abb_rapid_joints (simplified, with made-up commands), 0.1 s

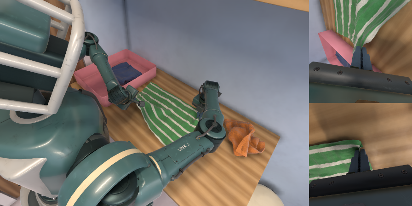R joints 77 13 -87 43 -97 79 30, 614 -139 781, 1 3 -100, 0 -100 -3, 3. L joints 92 28 -113 132 -133 103 23, 394 144 865, 58 31 -75, -79 0 -61, 3. Torso joints 336. Base. Camera 29 -351 1475, 50 47 -72, 70 -72 2
T_ROB_R: MoveAbsJ [76.8,12.9,-87.3,43.2,-97.4,79.3,30.3], v10, fine, tool0;
T_ROB_R: g_MoveTo 2.6;
T_ROB_L: MoveAbsJ [92.0,28.1,-112.5,132.2,-132.7,102.8,23.0], v10, fine, tool0;
T_ROB_L: g_MoveTo 2.5;
Set_torso [336.3];
Set_base [0.0,0.0,0.0];

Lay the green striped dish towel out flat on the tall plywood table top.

T_ROB_R: MoveAbsJ [76.5,13.6,-87.8,44.2,-98.4,77.7,31.4], v40, fine, tool0;
T_ROB_R: g_MoveTo 0.0;
T_ROB_L: MoveAbsJ [91.5,26.8,-114.0,129.7,-131.2,100.9,22.9], v100, fine, tool0;
T_ROB_L: g_MoveTo 0.0;
Set_torso [339.5];
Set_base [0.0,-0.2,0.0];
